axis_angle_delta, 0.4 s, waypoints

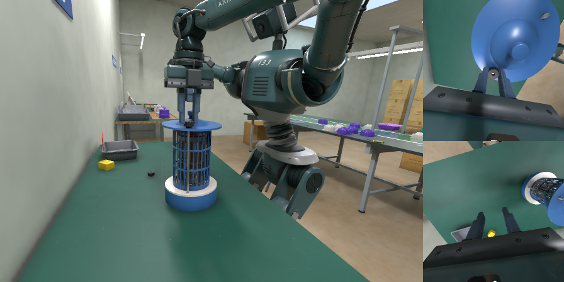R 356 -84 291, 0 0 -100, 0 100 0, 40. L 427 207 253, 0 0 -100, -100 -4 0, 23. Base. Camera 554 698 320, -35 -91 -24, -94 35 4

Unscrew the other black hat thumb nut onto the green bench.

right position: 0.0 0.0 0.0
left position: 0.0 0.0 0.2; rotation: 0.00 -0.01 1.00 21.1; gripper: 3.3
base: 0.0 0.0 0.0
